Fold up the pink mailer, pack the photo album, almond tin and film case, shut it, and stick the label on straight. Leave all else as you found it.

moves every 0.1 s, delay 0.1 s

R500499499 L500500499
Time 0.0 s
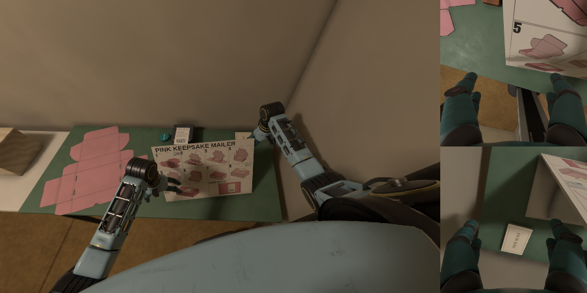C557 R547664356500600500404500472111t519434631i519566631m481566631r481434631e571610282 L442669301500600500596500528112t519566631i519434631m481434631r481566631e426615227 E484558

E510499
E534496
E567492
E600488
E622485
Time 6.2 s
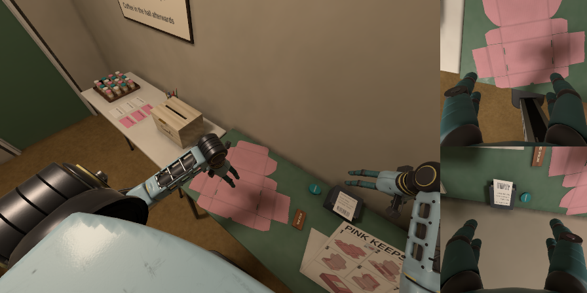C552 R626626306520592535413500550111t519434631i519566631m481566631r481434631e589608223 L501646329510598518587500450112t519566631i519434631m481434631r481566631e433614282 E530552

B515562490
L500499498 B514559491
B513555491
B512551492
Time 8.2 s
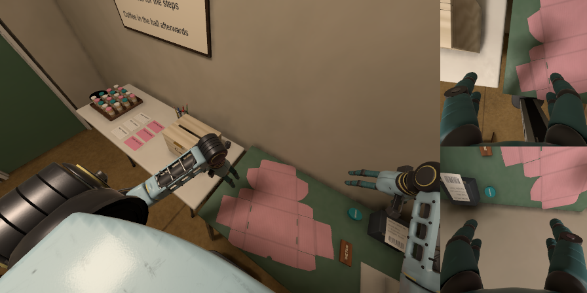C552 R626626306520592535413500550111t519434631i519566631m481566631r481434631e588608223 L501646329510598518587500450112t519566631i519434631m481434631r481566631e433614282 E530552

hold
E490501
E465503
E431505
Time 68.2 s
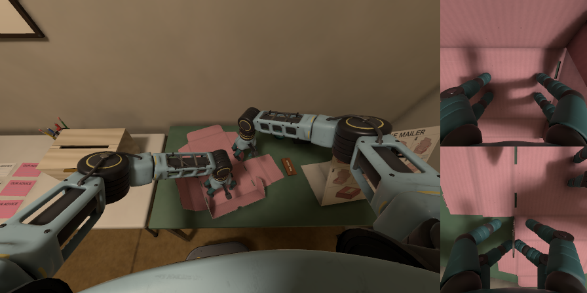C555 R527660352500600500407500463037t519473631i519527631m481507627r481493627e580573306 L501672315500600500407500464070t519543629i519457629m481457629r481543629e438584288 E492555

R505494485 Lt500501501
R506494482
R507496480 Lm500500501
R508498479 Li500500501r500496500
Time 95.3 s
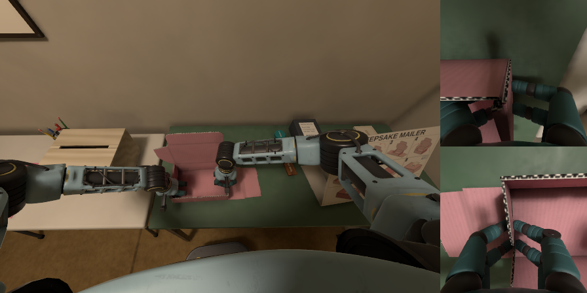C555 R506669321500600500400500496000t518490632i519506627m481509627r481492627e574582303 L451673312500598518400501497003t519502605i519483607m481484606r481503605e397571275 E492555

Rt500486499i500513502m500512502r500487502
R500501499t500485499i500517503m500517503r500483503
Rt500490499i500512503m500512503r500487503
Rt500497500m500505503r500495503
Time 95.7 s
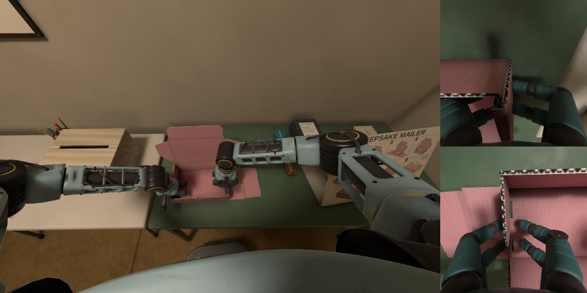C555 R506669321500600500400500496027t518476631i519520629m481522629r481478629e574582303 L451673312500598518400501497003t519502605i519483607m481484606r481503605e397571275 E492555

R501490499i500502501 Li500512493r500488488
R502473499i500501501m500500501r500500501
R503456500500499500500i500501501
R504448500
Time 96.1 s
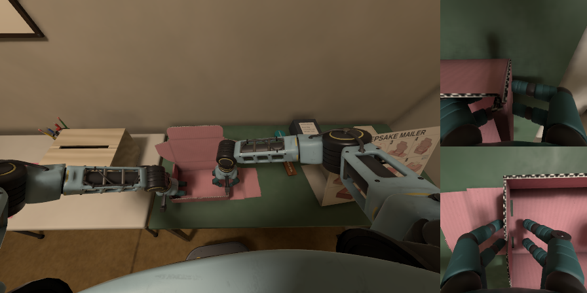C555 R507662321500600500400500496029t518476631i519522631m481523631r481477631e577580304 L451673312500598518400501497003t519502605i519483607m481484606r481503604e397571275 E492555

R498448501499498502500e510477507
R487452501499498505500e505480507
R474461502499498510500
R462471503499499515500
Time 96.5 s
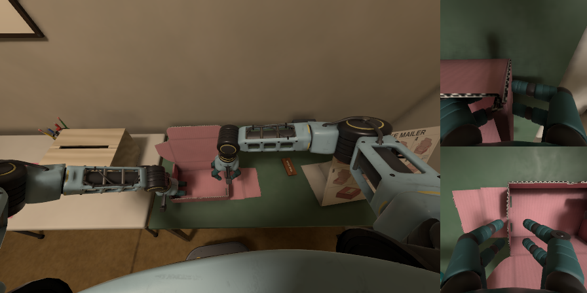C555 R504646322494600500400494494030t518476631i519523631m481523631r481477631e579573306 L450673312500598518400501497003t519502605i519483607m481484606r481503604e397571275 E492555

R463482503499500514500
R475490502499500510500
hold
hold
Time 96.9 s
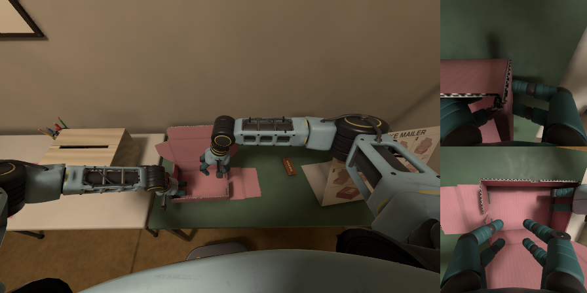C555 R494641323482598498402482493030t518476631i519523631m481523631r481477631e577573306 L451673312500598518400501497003t519502605i519483607m481484606r481503604e397571275 E492555

hold
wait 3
R501500498 Lt500494495i500511494r500487487
hold
R501500498
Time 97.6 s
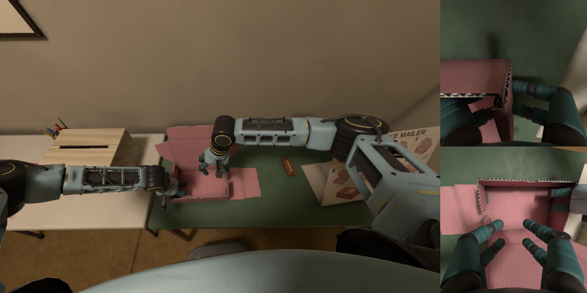C555 R494641322481598498402481493030t518476631i519523631m481523631r481477631e578573306 L451673312500598518400501497004t519502605i519483607m481484606r481503604e397571275 E492555

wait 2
Rt500498501i500503501m500502501r500498501
Rt500488503i500513503m500512503r500487503
Rt500475503i500528503m500528503r500472503
Rt500466500i500536500m500538500r500463500
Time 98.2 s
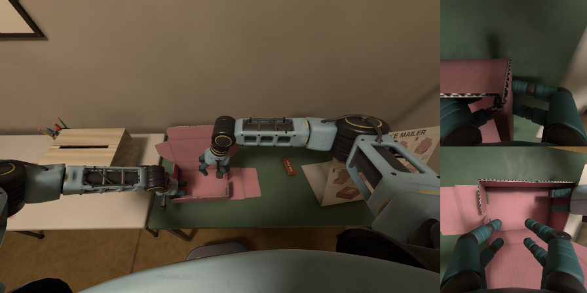C555 R494641322481598498402481493051t518466634i519533634m481533634r481467634e578573306 L451673312500598518400501497004t519502605i519483607m481484606r481503604e397571275 E492555

Rt500468497i500533497m500534497r500467497
hold
hold
Rm500504499
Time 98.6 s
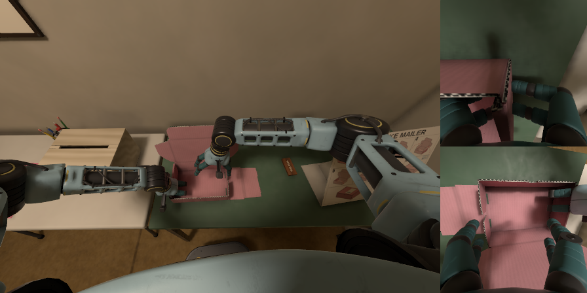C555 R494641322481598498402481493111t518435631i519564631m481565631r481436631e578573306 L451673312500598518400501497004t519502605i519483607m481484606r481503604e397571275 E492555

Rr500498500
R499500499t501512500i500488500m500488500r500512500
R496500500500500502500
R492501500500500503500t500511500i500488500
R491501500500500504500t500510499i500489499m500490499r500510499 Li500511495r500487486
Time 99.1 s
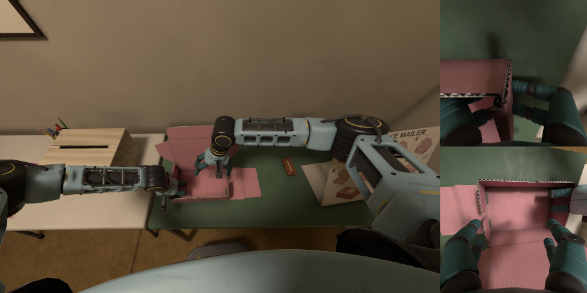C555 R493641322481598498402480493095t519445632i519556631m481556632r481444632e577574306 L451673312500598518400501497004t519502605i519483607m481484606r481503604e397571275 E492555

R490500500500500504500t500511499i500489498m500489500r500511499
R490500500500500504500t500511494i500488493m500488495r500512494
R490500500500500504500t500513487i500486487m500488489r500513488
R490501500500500504500t500516483i500484483m500484484r500517483
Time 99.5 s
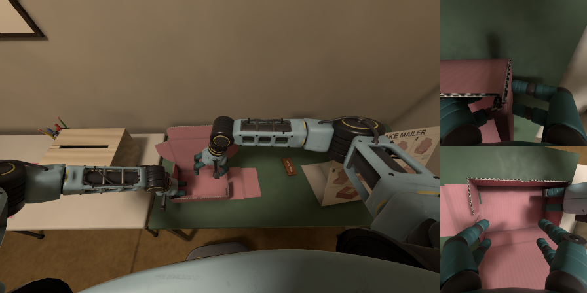C555 R490641322476597498403476493069t519457628i519543628m481544630r481456629e576575306 L451673312500598517400501497004t519502605i519483608m481484606r481503604e397571275 E492555

R491500500500500504500t500514485i500487485m500485484r500514485
R491501500500500504500t500510489i500490489m500488487r500511488
R491500500500500504500t500508494i500491493m500491491r500508492
R490501500500500504500t500509497i500492496m500492495r500508495
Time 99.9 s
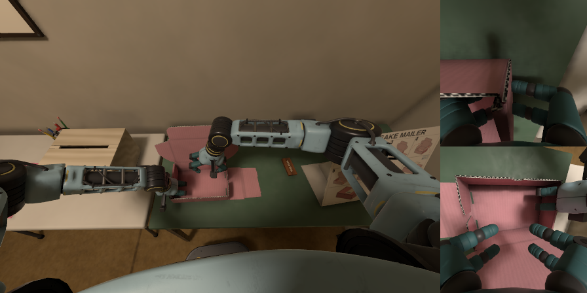C555 R486642323472596498404472493037t519474611i519527612m481528613r481473612e575576306 L451673312500598517400501497004t519502605i519483608m481484606r481503604e397571275 E492555

R490500500500500504500t500510499i500490498m500491498r500510498
R491501500500500504500t500505500i500494499m500490499r500509499
R491500500500500504500t500504500i500495500m500495500r500505500
R491501500500500504500t500501500i500499500m500499500r500501500
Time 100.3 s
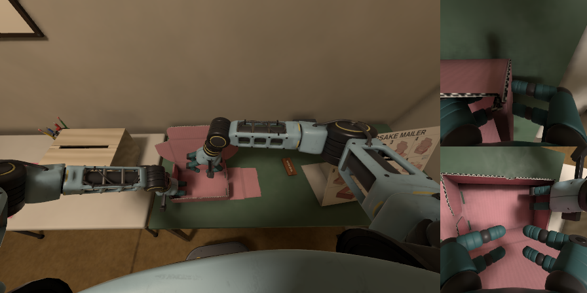C555 R483642323468595498405468494019t519483609i519519609m481519609r481481609e574577306 L451673312501598517400501497004t519502605i519483608m481484606r481503604e397571275 E492555

R490501500500500504500t500504498i500495497m500497497r500504497
R490501500500500504500t500501500i500499500m500499500r500501500
R490500500500500504500t500503499i500496498m500495498r500505498
R491500500500500504500t500504497i500493496m500492496r500507496
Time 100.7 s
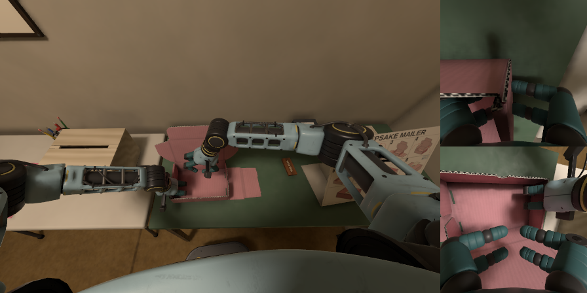C555 R479642323464593497407463494013t519485608i519515608m481516608r481485608e572578305 L451673312501598517400501497004t519502605i519483608m481484606r481503604e397571275 E492555

R491500500500500504500t500499501i500500501m500500501r500500501
R491501500500500504500
R491501500500500504500m500504503
R490501500500500504500
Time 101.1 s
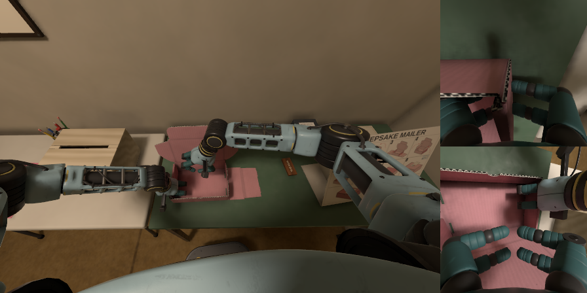C555 R476643324460591497409459494012t519485609i519514608m481514608r481486608e571580305 L451673312501598517400501497004t519502605i519483608m481484606r481503604e397571275 E492555

R490500500500500504500
R491500500500501504500
R491500500500501504500
R491501500500500504500e496501500 L500501499500500501500i500511496
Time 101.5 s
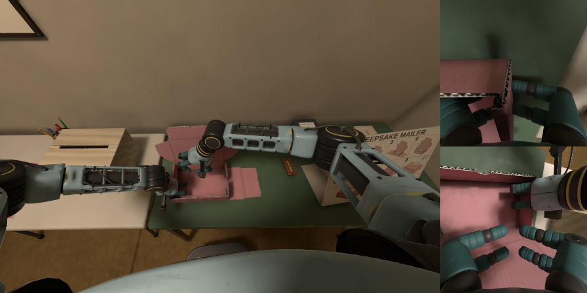C555 R473643324455589497411455494014t519485609i519515609m481515609r481485609e570581305 L451673312501598517400501497004t519502605i519483608m481484606r481503604e397571275 E492555

R492501500500500504500
hold
hold
hold
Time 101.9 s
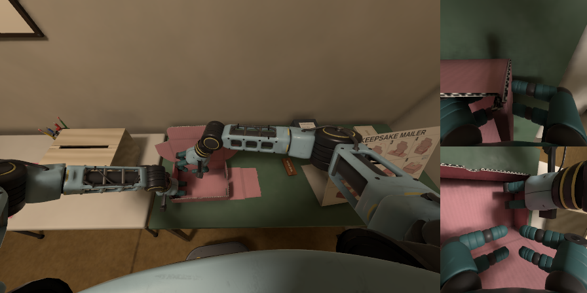C555 R470643324452588497412452494014t519485609i519515609m481515609r481485609e569581305 L451673312500599517400501497003t519502605i519483608m481484606r481503604e397571275 E492555

hold
R497500499500500501500
R494500499500500502500
R491500499499500503500
R491500500499500504500
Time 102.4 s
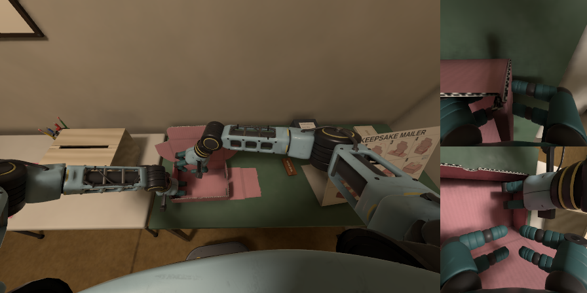C555 R469643324451587497413451494014t519485609i519515609m481515609r481485609e568582305 L451673312500599517400501497003t519502605i519483608m481484606r481503604e397571275 E492555

R491500500500500504500
R491500500500500504500
R490500500500500504500
R490501500500500504500
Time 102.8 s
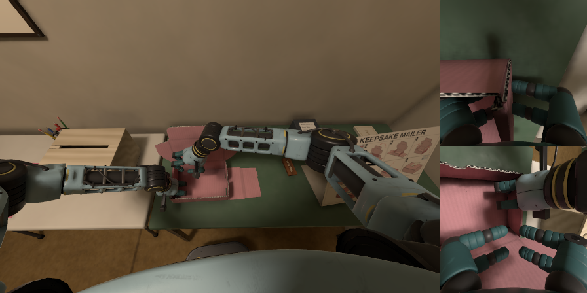C555 R465643324447585496415447495014t519485609i519515609m481515609r481485609e566583304 L451673312500599517400501497003t519502605i519483608m481484606r481503604e397571275 E492555

R491502501500500504500
R490502500500500504500
R490501500500500504500
R490501500500500504500
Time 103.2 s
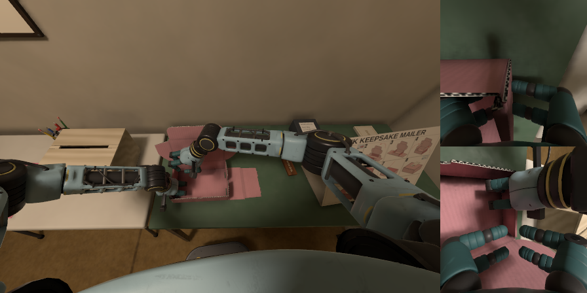C555 R462644325443582496418443495014t519485609i519515609m481515609r481485609e564585303 L451673312500599517400501497003t519502605i519483608m481484606r481503604e397571275 E492555

R490502501
R489503501500500503500
R488503501500500503500 Lr500487485
R489504501500500503500
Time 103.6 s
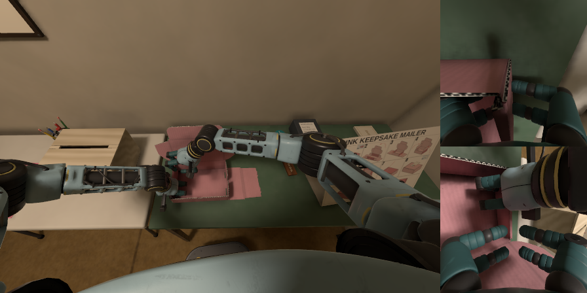C555 R458645325440580495420440495014t519485609i519515609m481515609r481485609e561586303 L451673312500599517400501497003t519502605i519483608m481484606r481503604e397571275 E492555

R489503501500500503500
R489504501500500503500
R489504501500501503500
R488504501501501503500
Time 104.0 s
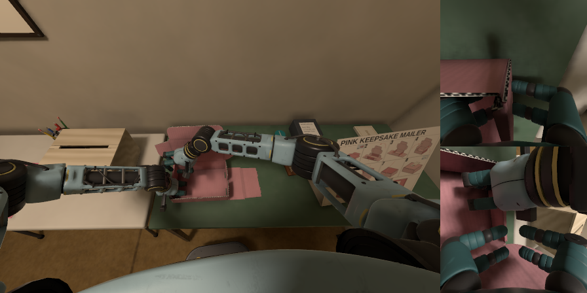C555 R454646326438578495422437495014t519485609i519515609m481515609r481485609e558587302 L451673312500599517400501497003t519502605i519483608m481484606r481503604e397571275 E492555

R489504501501500503500
R489503501
R489503501500500503500
R489503501
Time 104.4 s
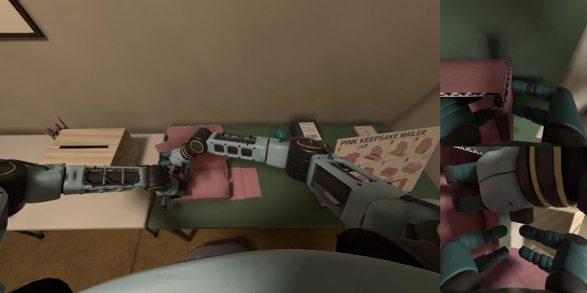C555 R450648327435576495424435495014t519485609i519515609m481515609r481485609e554589301 L451673312500599517400501497003t519502605i519483608m481484606r481503604e397571275 E492555

R491505501
R493506500500500502500
R496507500
R499507499
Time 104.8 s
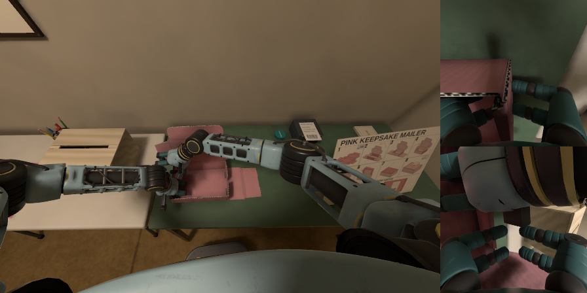C555 R446650327434575495426433495014t519485609i519515609m481515609r481485609e551590300 L451673312500599517400501497003t519502605i519483608m481484606r481503604e397571275 E492555

R500505499
hold
hold
hold
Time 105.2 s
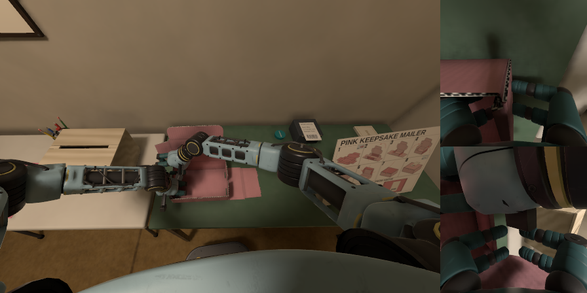C555 R446652327433574495426433495014t519485609i519515609m481515609r481485609e550591299 L451673312500599517400501497003t519502605i519483608m481484606r481503604e397571275 E492555

hold
hold
hold
R502499499
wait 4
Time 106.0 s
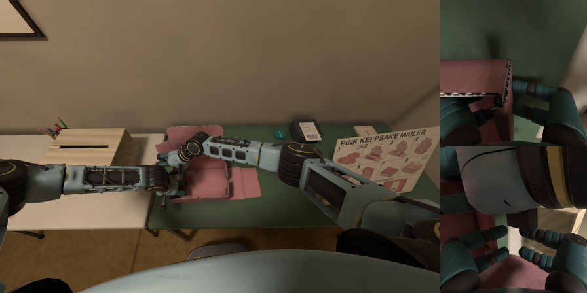C555 R446651327433574495426433495014t519485609i519515609m481515609r481485609e551591299 L451673312500599517400501497003t519502605i519483608m481484606r481503604e397571275 E492555

R501503500500501500500 Lt500496496i500506499m500510493r500489487
R502508500 Lt500497497i500504499m500508494r500490489
R502511500 Lt500498498i500503500m500506496r500491491
R502512499500501500500 Lt500498499i500503500m500506497r500492492
R501512499 Lt500499499m500505497r500493492
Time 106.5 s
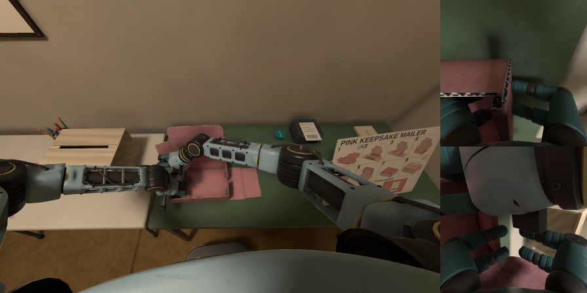C555 R447655327433574495426433496014t519485609i519515609m481515609r481485609e550592298 L451673312500599517400501497005t519503605i519482609m481483606r481503604e397571275 E492555

R501511499 L500502500i500503499r500494493
R501508499 Lm500505498r500494494
R500508499 L500503500t500499500i500502499
Rr500497503 Lm500504498r500495495
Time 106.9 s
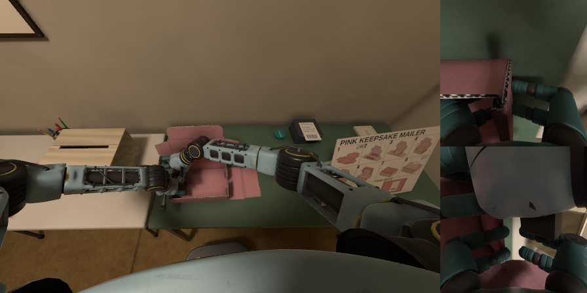C555 R447657328433574496426433496011t519488607i519515609m481515609r481488606e549593298 L450673312500599517400501497005t519503605i519481609m481483606r481503604e397572276 E492555

Rt500496503r500496504 L500503500
Rt500495504r500495504 Lr500495496
Rt500494505r500494505
Rr500493505
Rt500493506r500492506
Rt500492506r500491506
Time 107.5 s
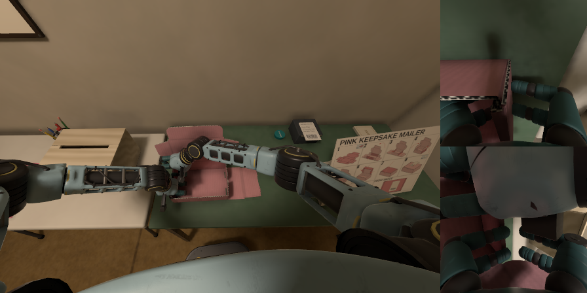C555 R447657328434575496425433496011t519488606i519515609m481515609r481488606e548593298 L450673313500598517400501497006t519503605i519481609m481483606r481503603e397572276 E492555

Rt500492506r500491507 Lr500495497
Rt500492506r500491507 Lt500499500i500502499m500503499r500497498
R500506499t500491506r500490507 Lt500499500i500501500m500501500r500499499
Rt500491506 Lt500501500i500499500m500499500r500501500
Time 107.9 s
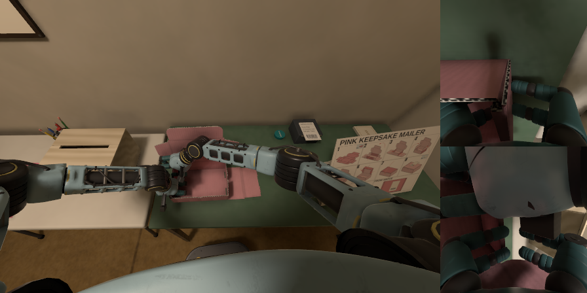C555 R446657328434575496425433496012t519487608i519515609m481515609r481487608e548592298 L450674313500598517400501497006t519503605i519481609m481482606r481503603e397572276 E492555

Rr500490506 L500503500t500503500i500497500m500497500r500503500
Rt500491506r500490506 Lt500505500i500495500m500496500r500505500
Li500496500
Rr500490506 Lt500505501i500499500r500505501
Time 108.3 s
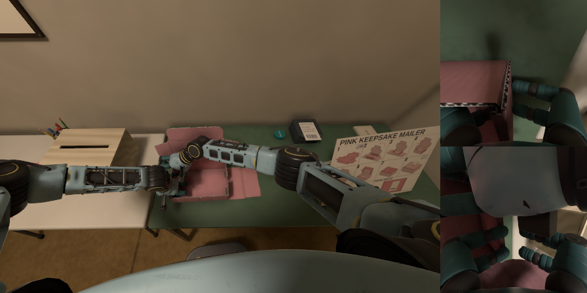C555 R446657328434575496425434496013t519486609i519515609m481515609r481486609e548592298 L450674313500598517400500497013t519506605i519478609m481479607r481507603e397572276 E492555

Lt500508502i500503500m500501501r500506503
Rr500490506 Lt500508503i500506500m500504502r500507505
Rt500491506 Li500506500m500506502
Rr500489506 Lt500503502r500504503
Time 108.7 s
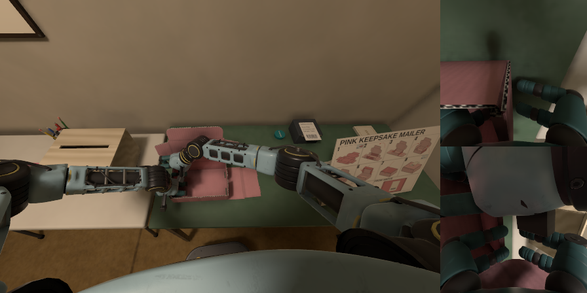C555 R446656328434575496425434496013t519485609i519515609m481515609r481486609e548592298 L450674313500598517400500497018t519514607i519480609m481480608r481513606e397572276 E492555

Li500503500m500503501
Li500503499
Li500503499
Li500503499
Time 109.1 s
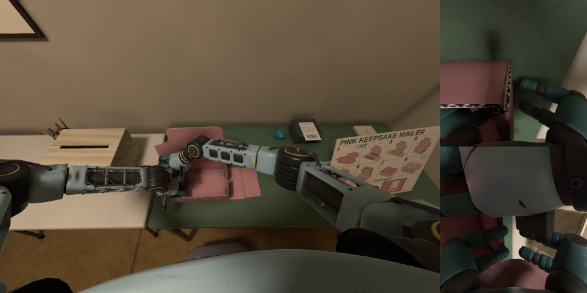C555 R446656328434575496425434496013t519485609i519515609m481515609r481485609e548592298 L450674313500598517400500497018t519516609i519482610m481483609r481516608e397572276 E492555

Rt500491505 Li500503499m500502500
Li500503499
R504499499t500481503i500508500m500508500r500480504e505498503 Lt500499500m500502499r500499500
R509484499t500480503r500478503 Lt500497498i500506497m500505497r500495498
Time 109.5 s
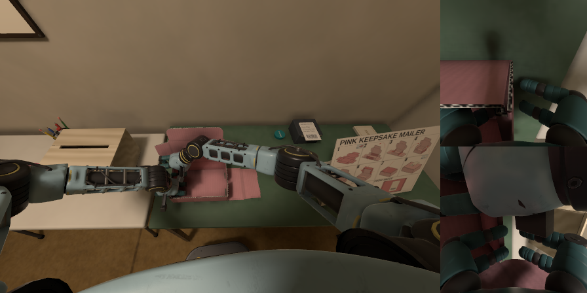C555 R446656328434575496425434496014t519485610i519515609m481515609r481485609e548592298 L450674313500598517400500497017t519516609i519483610m481484609r481516608e397572276 E492555

R522475499500499499500t500480502r500478503 L502501497498499500500t500494496i500509494m500509494r500492495
R536471497500499496500t500495500r500491500 L507502493496498500500i500509494m500509494r500492495
R552477494501500492500t500503497r500503497 L510503490493497500500t500501502i500498502m500498502r500502502
R563485490501500489500t500505497r500505496 L508505491490498500500t500503504i500495504r500504504
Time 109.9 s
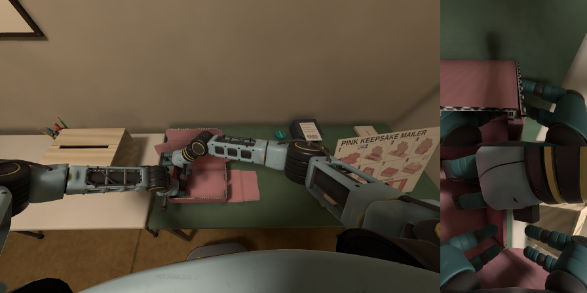C555 R455649327436577496423436496034t519472612i519523609m481523609r481471613e562588301 L452675311500599515400500496006t519512606i519490606m481489606r481511605e399573276 E492555

R569492490500500487500r500505497e552482503 L504506495489499499500t500504504m500495504r500505505
R570496491500499486500 L501507498490500499500t500502502r500504504
R570497491500499485500 L500506499492500499500t500501500m500499501r500501501
R570498490500499485500 L500507499t500499499i500499501r500500499
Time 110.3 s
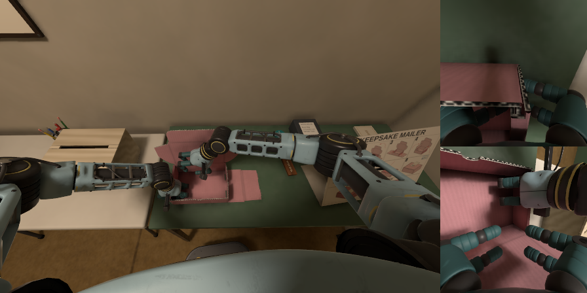C555 R477647325448585498415448495030t519476610i519523609m481523609r481476609e579582302 L453677309500600503400500495013t519515610i519486608m481485609r481516610e401573278 E492555

R570498491500500485500
R570500492500500485500 Li500498502r500499499
R568504494500500486500 Li500497503
R566509496500499486500e534484486 Lm500499503
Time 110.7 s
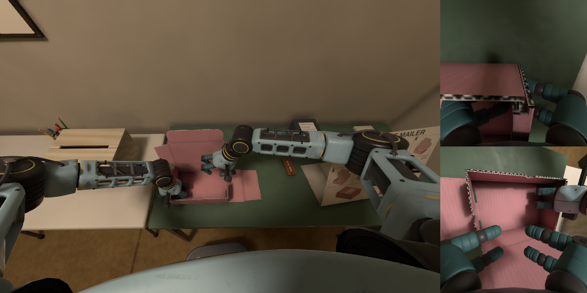C555 R498646322460592499408460495030t519476609i519523609m481523609r481477609e590578299 L453677309501600500400501495012t519515609i519487607m481486607r481515609e401574279 E492555

R564514499500499487500e530486485 Li500496504
R562519501500500488500e525489485 Lm500499504
R560523503500500489500 Li500495504
R559525503500500489500 Lt500499499i500495505r500499499
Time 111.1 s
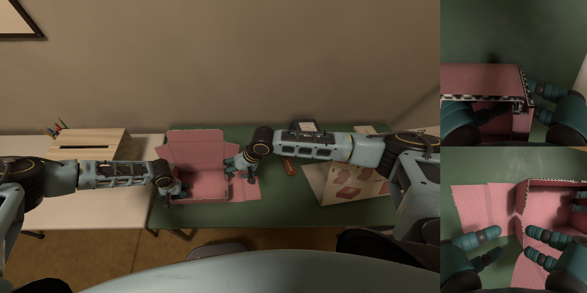C555 R522651322475597499403475495030t519476609i519523609m481523609r481477609e603573292 L453677310501600500400501495012t519515609i519487607m481486607r481515609e401574279 E492555

R551528503500500491500 Lm500498505
R538531502500500493500 Li500494506
R523533501500500495500 Lm500498505r500498499
R511533500 Li500493506m500498505
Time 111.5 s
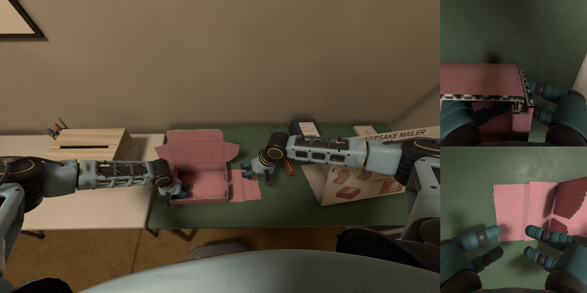C555 R539661323484599499401484495030t519476609i519523609m481523609r481477609e606574289 L453677310501600500400501495012t519515609i519487608m481486608r481515609e401574279 E492555

R504526500 Lm500497505
Lm500497505
R500506500 Li500492506m500497506
Lt500498499
